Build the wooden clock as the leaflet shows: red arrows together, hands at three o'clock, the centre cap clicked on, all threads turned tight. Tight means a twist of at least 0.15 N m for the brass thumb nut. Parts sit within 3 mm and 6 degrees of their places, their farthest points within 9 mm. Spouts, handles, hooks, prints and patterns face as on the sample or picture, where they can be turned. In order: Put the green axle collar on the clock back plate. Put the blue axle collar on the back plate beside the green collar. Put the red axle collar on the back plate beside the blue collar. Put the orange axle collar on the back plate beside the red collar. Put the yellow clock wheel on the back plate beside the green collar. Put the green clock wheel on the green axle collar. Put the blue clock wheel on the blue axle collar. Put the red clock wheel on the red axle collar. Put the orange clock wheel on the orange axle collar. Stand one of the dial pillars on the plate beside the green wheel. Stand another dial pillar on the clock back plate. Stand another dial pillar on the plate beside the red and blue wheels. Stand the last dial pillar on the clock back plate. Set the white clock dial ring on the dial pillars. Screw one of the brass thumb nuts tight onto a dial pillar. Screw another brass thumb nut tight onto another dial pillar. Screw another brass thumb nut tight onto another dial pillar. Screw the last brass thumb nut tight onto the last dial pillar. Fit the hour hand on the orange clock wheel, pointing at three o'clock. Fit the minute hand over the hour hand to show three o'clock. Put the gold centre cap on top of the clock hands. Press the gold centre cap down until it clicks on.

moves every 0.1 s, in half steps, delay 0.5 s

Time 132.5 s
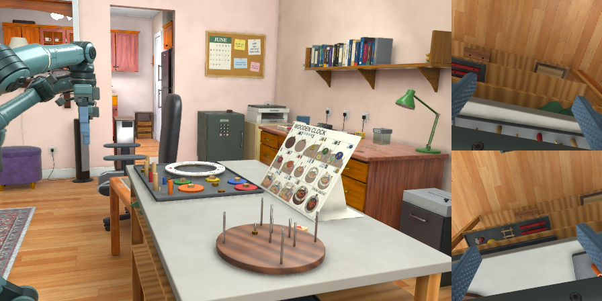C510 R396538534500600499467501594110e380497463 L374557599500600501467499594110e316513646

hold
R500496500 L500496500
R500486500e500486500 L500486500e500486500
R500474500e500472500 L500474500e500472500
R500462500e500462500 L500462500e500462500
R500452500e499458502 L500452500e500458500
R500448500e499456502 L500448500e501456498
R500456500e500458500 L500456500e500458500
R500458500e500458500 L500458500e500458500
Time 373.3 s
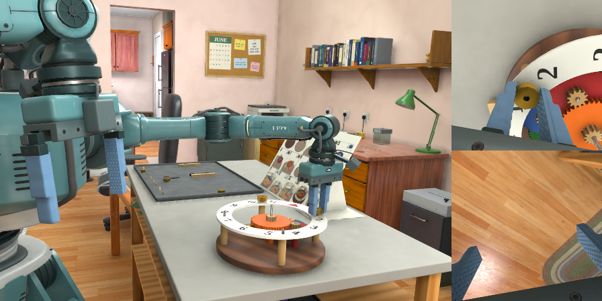C510 R459538363511599495535500594110e396493318 L560580489500600502410501456025e494531524

L497500497500612500500
L496500499500614500500
L496500499500614500500
L496500499499604502500
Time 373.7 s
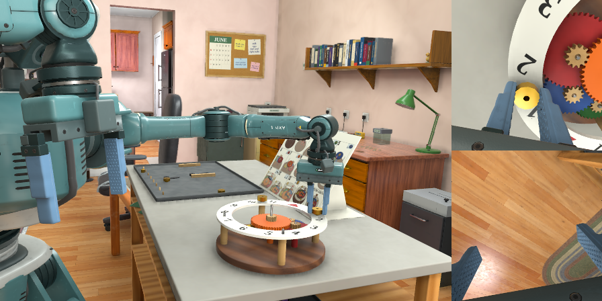C510 R459538363511599495535500594110e396492318 L559580489502600502408501539025e493531525

L496500499499566502500
hold
hold
hold
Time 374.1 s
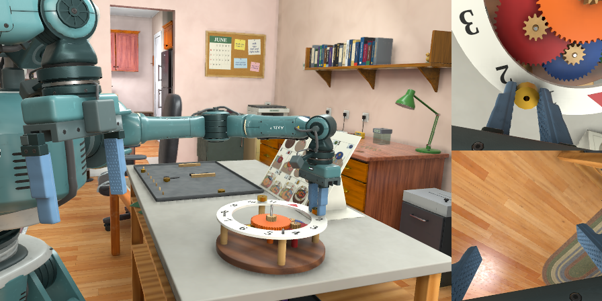C510 R459538363511599495535500594110e395493318 L559580489503600501470500595025e492531527

L500498500500500500500
hold
hold
hold
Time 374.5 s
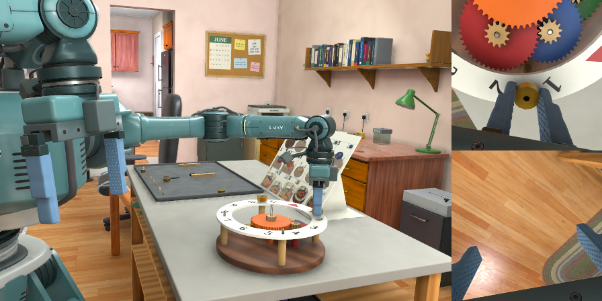C510 R459538363511599495535500594110e395492318 L559580489503600499520500598025e492531527

L497500500500500500510
hold
L496500499
L498500499
L500502500500482503500
L503504500499438504500
L506504499500402503500
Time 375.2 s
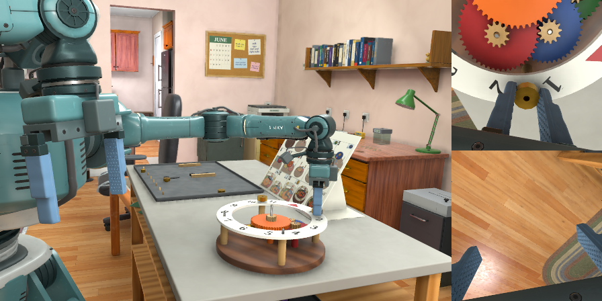C510 R459538363511599495535500594110e395492318 L559580489503600499520500598028e492531527

L503502500500388503500
L500500500500388500500
L500500500500388500500
L500500500500388500500
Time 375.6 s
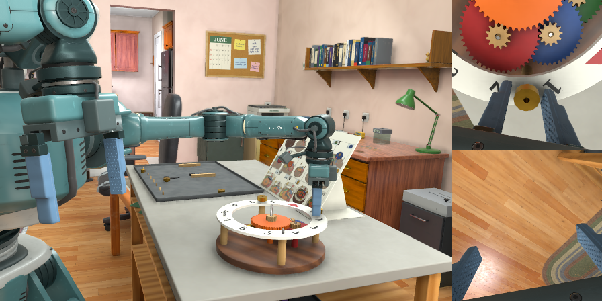C510 R459538363511599495535500594110e395492318 L559580489503600500515500599035e492531527

L500500500500386500500
L500500500500386500500
L500500500500388500500
L500500500500388500500
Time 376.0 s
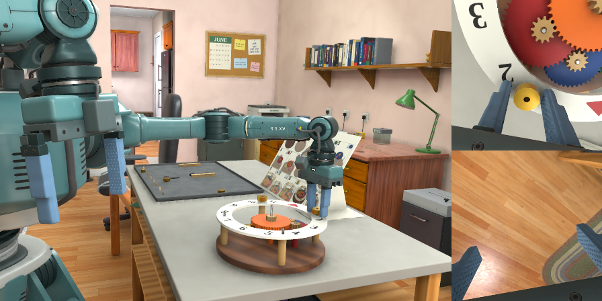C510 R459538363511599495535500594110e396492318 L559581489501600500440501580035e493532525

L500500500500386500500
L500500500500386500500e500494503
L500500500501388498500
L500500500501388498500
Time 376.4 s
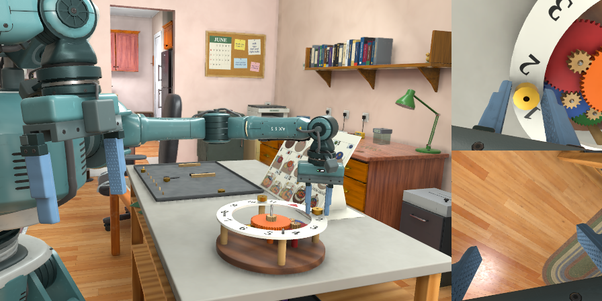C510 R459538363511599495535500594110e395492318 L559581489501600500400501507035e493532525

L500500500500388500500
L500500500500388500500
L500500500500386500500
L498500499500388500500
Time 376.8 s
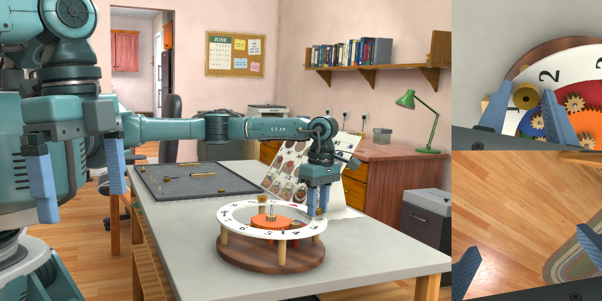C510 R459538363511599495535500594110e395493318 L559581489501600500430500429035e493532525

L500500500500386500500
L500500500500388500500
L500500500500388500500
L500500500500406500465
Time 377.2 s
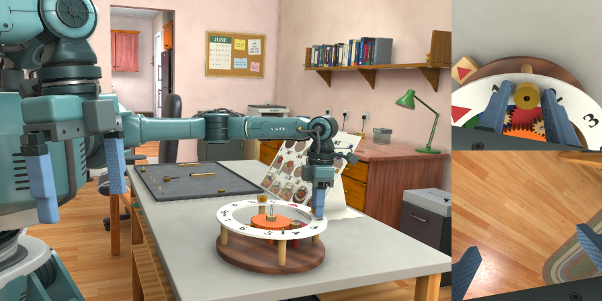C510 R459538363511599495535500594110e395493318 L559581489501600500507500400035e493532525

L500500500500448500500
hold
hold
hold
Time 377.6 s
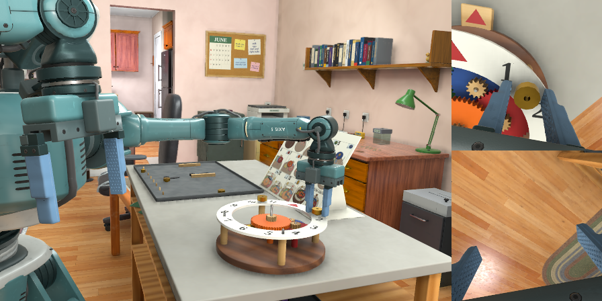C510 R459538363511599495535500594110e395493318 L559581489501600500580499440035e493533525

hold
L500500500500548500500
L499500502500596500500
L500500500500610500500
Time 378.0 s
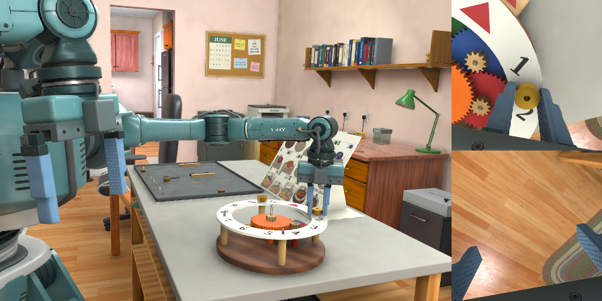C510 R459538363511599495535500594110e395493318 L559581489501600500598499481025e493533525

L500500500500612500500
L500500500500614500500e499494502
L500500500500612500500
L500500500500614500500
L500500500500612500500
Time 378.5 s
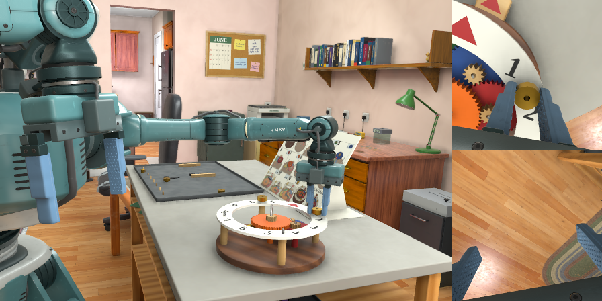C510 R459538363511599495535500594110e395493318 L559581489501600500585499447025e493533525

L500500500500612500500
L500500500500614500500
L498500499500614500500
L498500499500614500500
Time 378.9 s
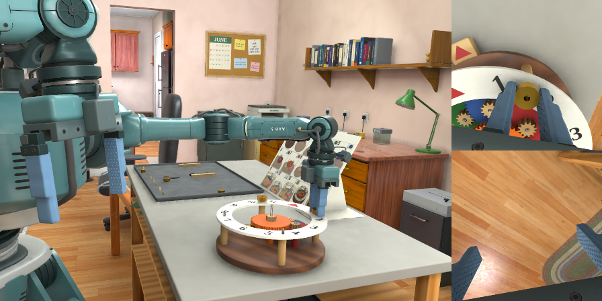C510 R459538363511599495535500594110e396492318 L559581489501600500516499401025e493533525

L498500499500614500500
L498500499500614500500
L498500499500612500500
L498500499500612500500
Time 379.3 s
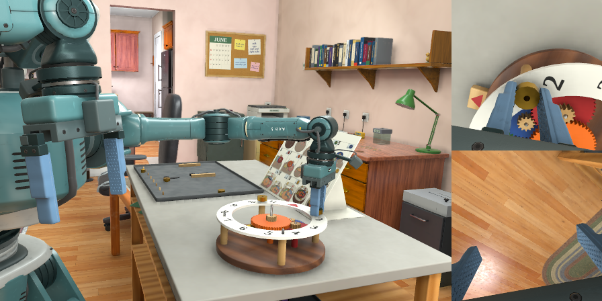C510 R459538363511599495535500594110e395492318 L559581490501600500436500423025e493533525

L498500499500614500500
L498500499500614500500e500492503
L498500499500612500500
L498500499500612500500
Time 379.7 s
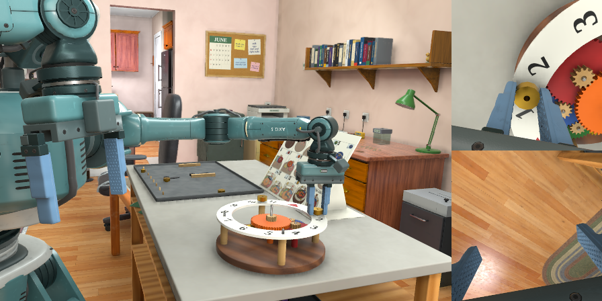C510 R459538363511599495535500594110e396492318 L559581490501600500400501498025e493533525

L498500499500614500500
L498500499500606500510
L498500499500566500500
hold
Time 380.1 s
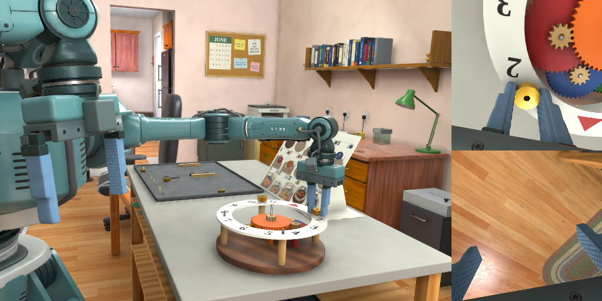C510 R459538363511599495535500594110e395492318 L560581490501600500433501575025e493532525

hold
L500500500500492500500
L500500500500452500500
L500500500500410500500
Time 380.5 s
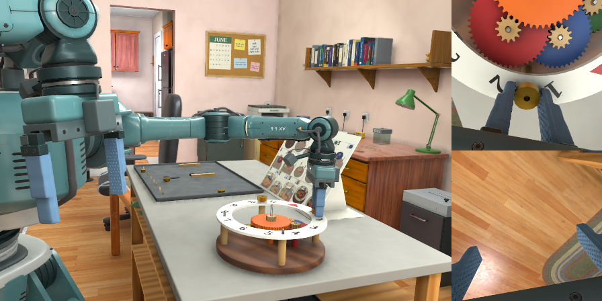C510 R459538363511599495535500594110e395492318 L559581489501600500510500600031e493532525

L500500500500392500500
L500500500500386500500
L500500500500386500500
L500500500500388500500
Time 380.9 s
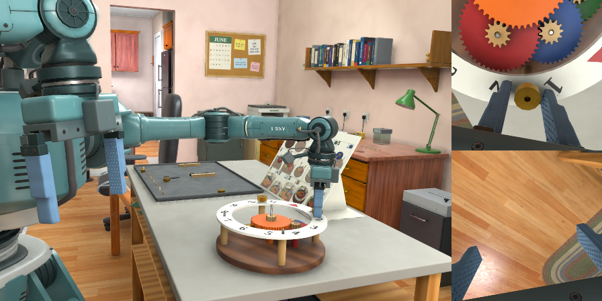C510 R459538363511599495535500594110e395492318 L559581489501600500518500598035e493532525

L500500500500388500500
L500500500500388500500
L500500500500388500500e497496503
L500500500500386500500
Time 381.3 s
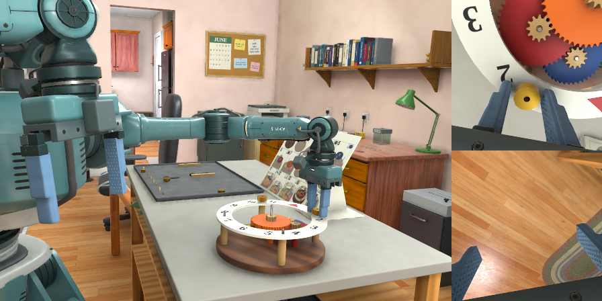C510 R459538363511599495535500594110e395492318 L559581489501600500445501584035e493532525

L500500500500386500500
L500502500500386500500
L500500500500388500500
L500500500500386500500
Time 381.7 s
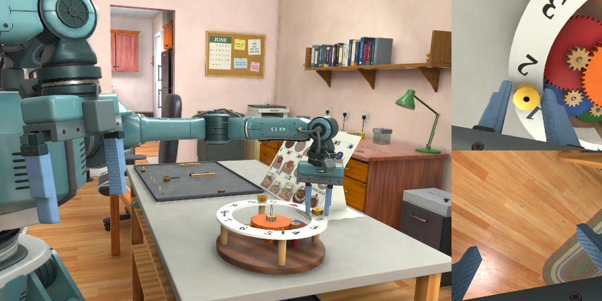C510 R459538363511599495535500594110e395492318 L559581489501600500401501514035e493533525

L500500500500386500500
L500500500500388500500
L500500500500388500500
L499500502502386501500
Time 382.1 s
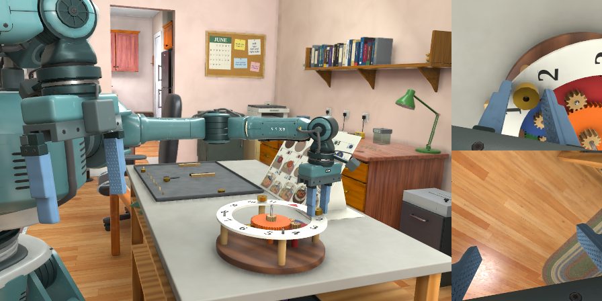C510 R459538363511599495535500594110e395492318 L559581489501600500425500434035e493533525

L499500502502388501500e499494502
L500500500500388500500
L500498500501386498500
L500500500500394500465
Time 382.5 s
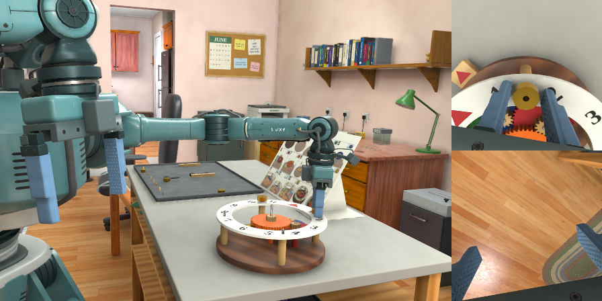C510 R459538363511599495535500594110e395492318 L559581489501600499501499400035e493533525

L500500500500434500500
hold
L498500499
hold
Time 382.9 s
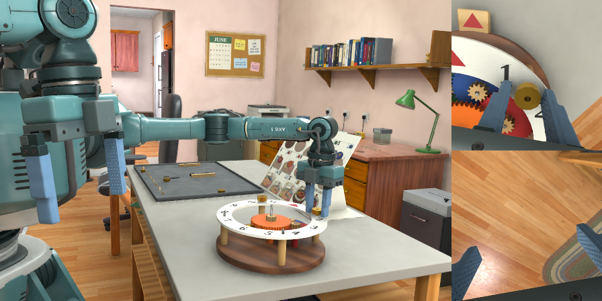C510 R459538363511599495535500594110e395493318 L559581489501600500576499435035e493533525

hold
L498500499500548500500
L498500499500596500500
L498500499500614500500
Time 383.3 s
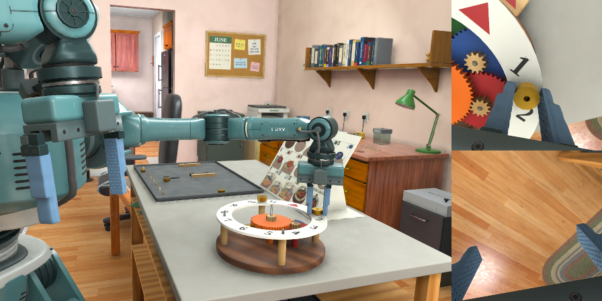C510 R459538363511599495535500594110e395493318 L559581489501600500598499480027e493533525

L498500499500614500500
L498500499500616500500
L498500499500616500500
L498500499500616500500
L498500499500614500500
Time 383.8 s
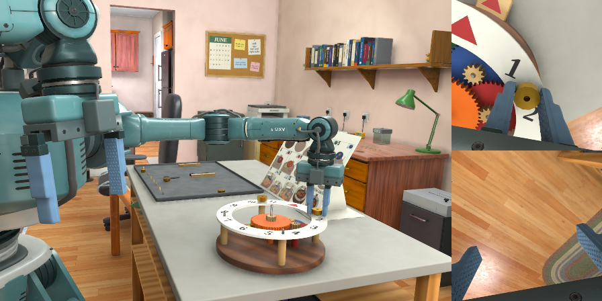C510 R459538363511599495535500594110e396493318 L559581489501600500586499448027e493533525

L498500499500616500500
L498500499500614500500
L498500499500616500500
L498500499500616500500
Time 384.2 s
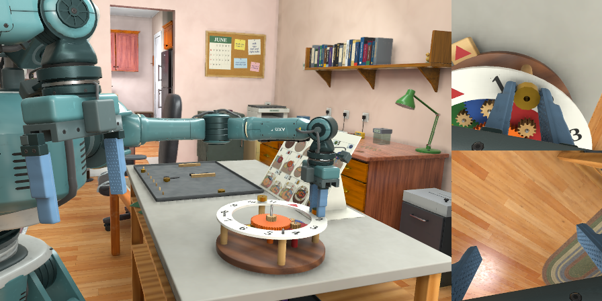C510 R459538363511599495535500594110e396493318 L559581489501600500517499401027e493533525

Re500500500 L498500499500616500500e500492500
L498500499500616500500
L498500499500614500500
L498500499500614500500
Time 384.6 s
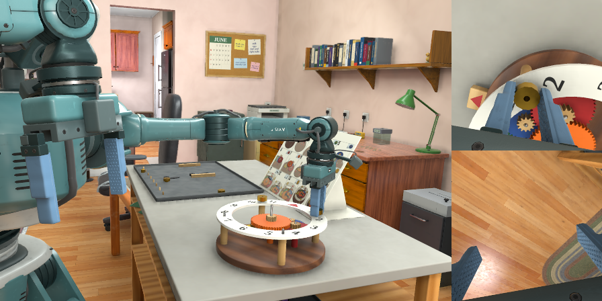C510 R459538363511599495535500594110e395493318 L559581489501600500437500422027e493533525

L498500499500616500500
L498500499500616500500
L498500499500616500500
L498500499500614500500
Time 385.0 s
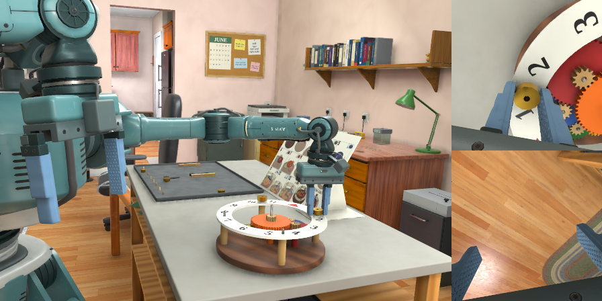C510 R459538363511599495535500594110e395493318 L559581490501600500400501497027e493532525

L498500499500614500500
L498500499500606500500
L498500499500568500500
L498500499500528500500
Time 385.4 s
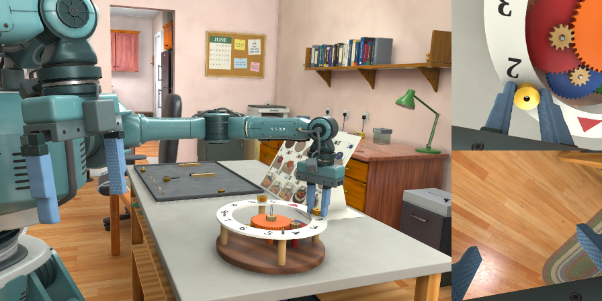C510 R459538363511599495535500594110e395493318 L560581490501600500432501574027e493532525

hold
hold
L498500499500500500510
L498500499500500500509
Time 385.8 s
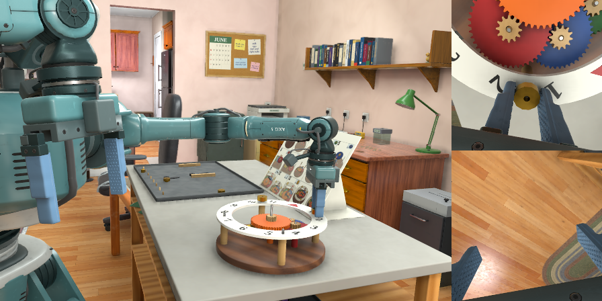C510 R459538363511599495535500594110e395493318 L560581489501600500508500600027e493532525

hold
hold
L500500500500494500500
L500500500500452500500
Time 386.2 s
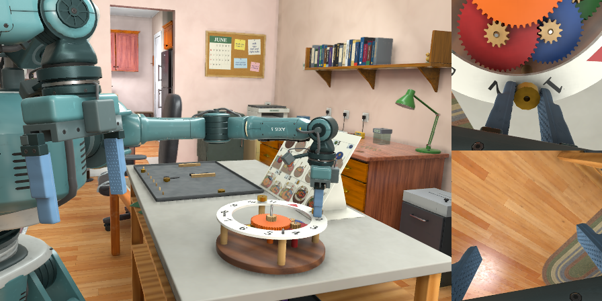C510 R459538363511599495535500594110e395493318 L560581489501600500520500598027e493532525

L500500500500408500500
L500500500500390500500
L500500500500386500500e502494501
L500500500500384500500
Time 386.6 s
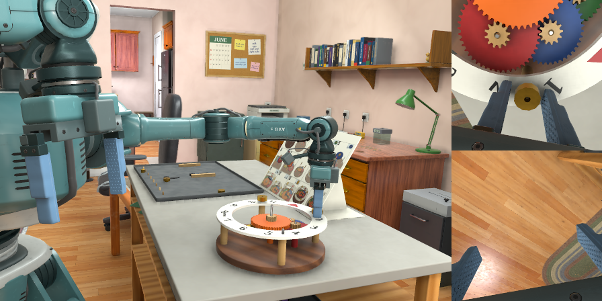C510 R459538363511599495535500594110e395493318 L559581489501600500519500598036e493532525

L500500500500384500500
L500500500500386500500
L500500500500386500500
L500500500500386500500
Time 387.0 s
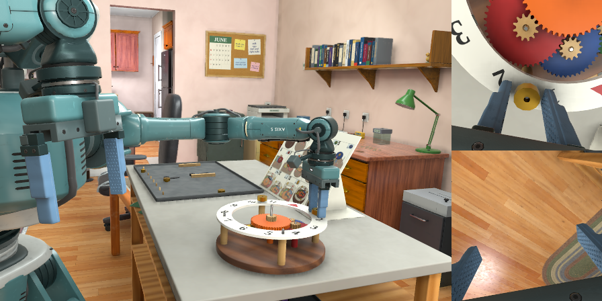C510 R459538363511599495535500594110e395493318 L559581489501600500463500593036e493533525

L500500500500386500500
L500500500500384500500
L500500500500384500500
L500500500500386500500
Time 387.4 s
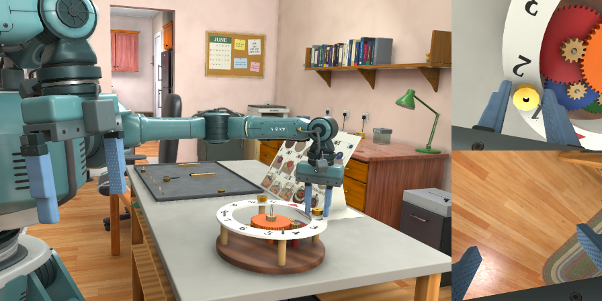C510 R459538363511599495535500594110e395492318 L559581489501600500405501531036e493532525

L500500500500384500500
L500500500501384498500
L500500500501386498500e502494501
L500500500500386500500
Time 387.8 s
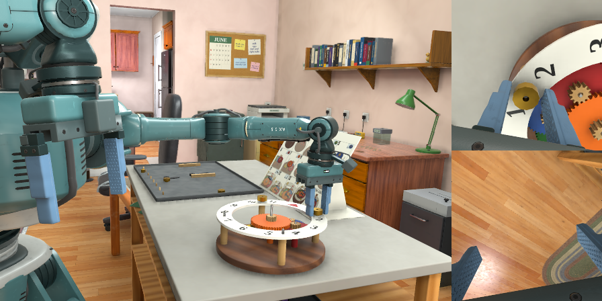C510 R459538363511599495535500594110e395492318 L559581489501600500415500448036e493533525

L500500500500386500500
L500502500500384500500
L500500500500384500500
L500498500500386500500
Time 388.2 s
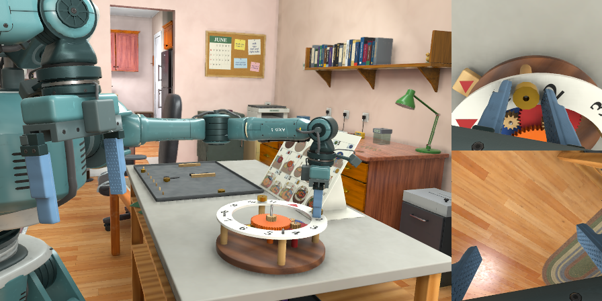C510 R459538363511599495535500594110e395492318 L559581489501600500486500401036e493533525

L500500500500386500500
L500500500500386500500
L500500500500394500464
L498500499500432500500
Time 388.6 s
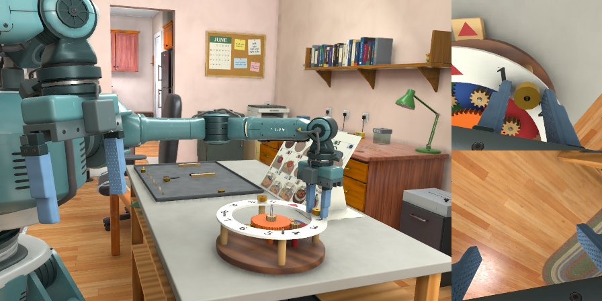C510 R459538363511599495535500594110e395492318 L559581489501600500567499425036e493533525

hold
hold
hold
hold
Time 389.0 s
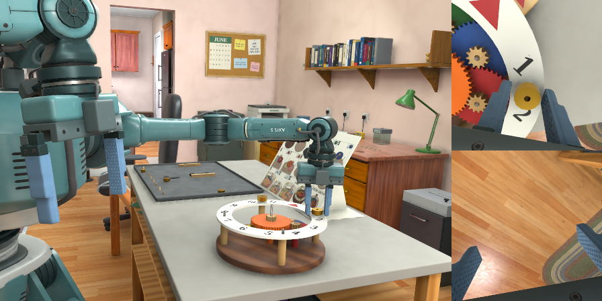C510 R459538363511599495535500594110e395492318 L559581489501600500600499492036e493533525

L498500499499548502500
L498500499499596502500
L498500499500612500500
L498500499500614500500
L498500499500614500500
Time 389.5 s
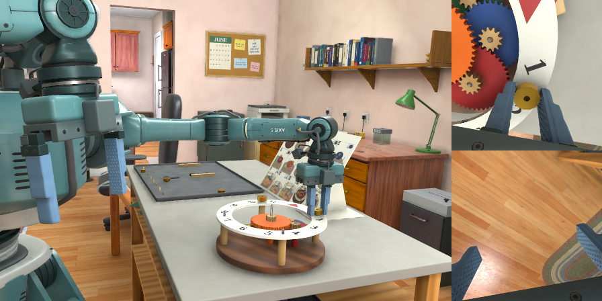C510 R459538363511599495535500594110e396492318 L560581489501600500595499532026e493534525

L498500499500614500500
L500500500500612500500e503490500
L500500500500614500500
L500500500500614500500
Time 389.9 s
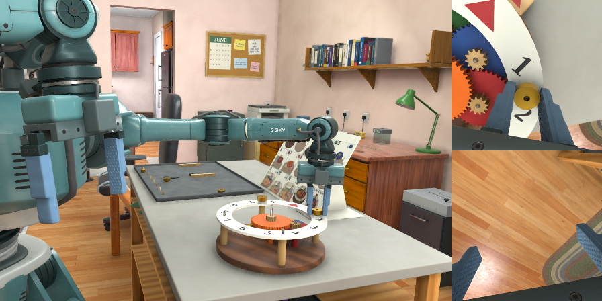C510 R459538363511599495535500594110e395492318 L559581489501600500597499476026e493534525

L500500500500614500500
L500500500500612500500
L501500498500612500500
L501500498500612500500
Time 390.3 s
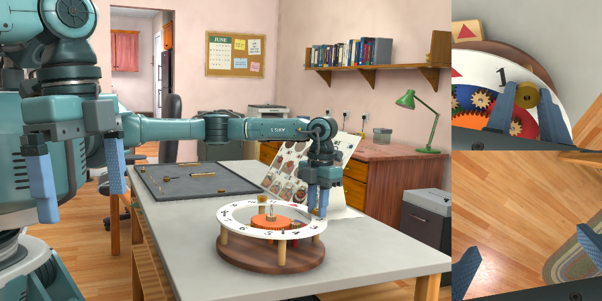C510 R459538363511599495535500594110e395493318 L559581489501600500545499411025e493533525

L500500497500614500500
L500500497500614500500
L500500497500614500500
L500500497500614500500
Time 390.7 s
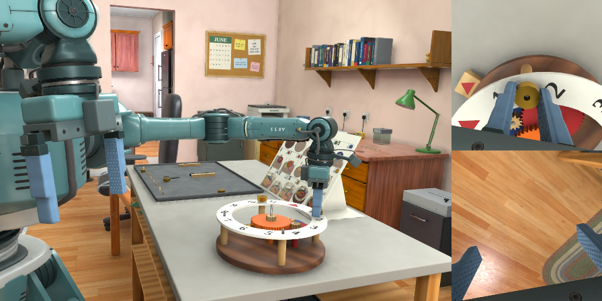C510 R459538363511599495535500594110e396493318 L559581490501600500461500408025e493532526

L498500496500614500500
L498500496500612500500
L498500496500614500500
L497500497500616500500
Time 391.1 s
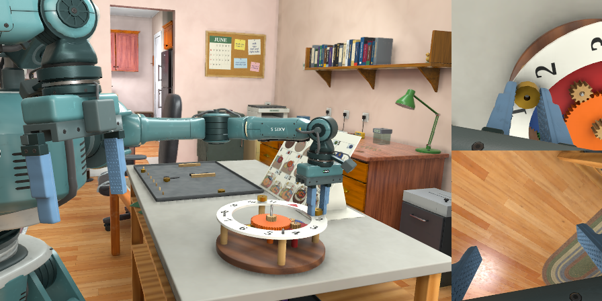C510 R459538363511599495535501594110e396493318 L559581490501600500405501468025e493532526

L497500497500610500500
L497500497500576500500
L497500497500538500500
L497500497500516500500
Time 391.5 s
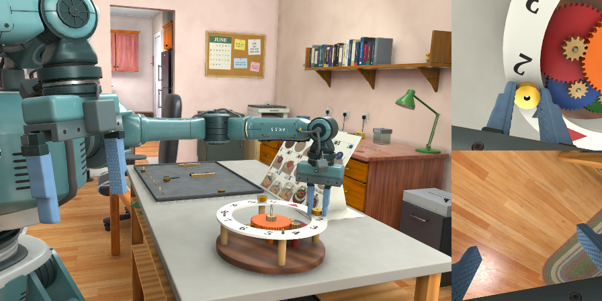C510 R459538363511599495535501594110e396493318 L560581490501600500414501551025e493533525

hold
hold
L496500499499524502500
L496500499499542502500
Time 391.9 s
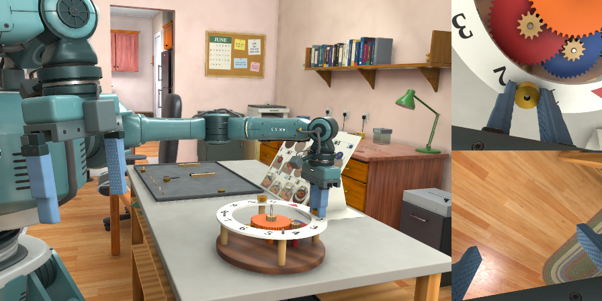C510 R459538363511599495535500594110e395493318 L560581490501600500472501596025e493533525

L496500499500530500500
L496500499500512500500
hold
hold
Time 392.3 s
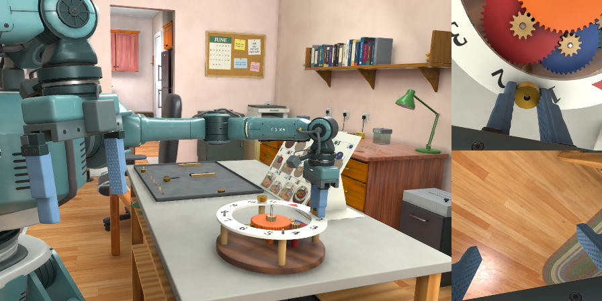C510 R459538363511599495535500594110e395493318 L560581490501600500479501598025e493533525

L500500500500500500500
hold
hold
hold
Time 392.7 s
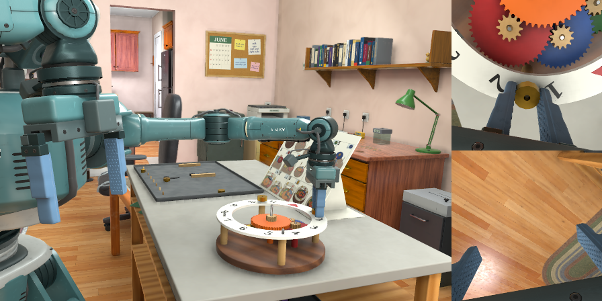C510 R459538363511599495535500594110e395493318 L560581489502600500499500600025e493533526

L500500500500500500510
hold
hold
hold
L497488503
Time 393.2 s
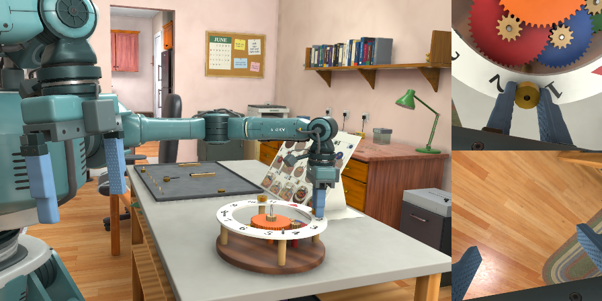C510 R459538363511599495535500594110e395493318 L560581489502600500499500600025e493533525

L492464507500496503500
L484452523500488503504
L470470556500474500500
L455492585500460500500
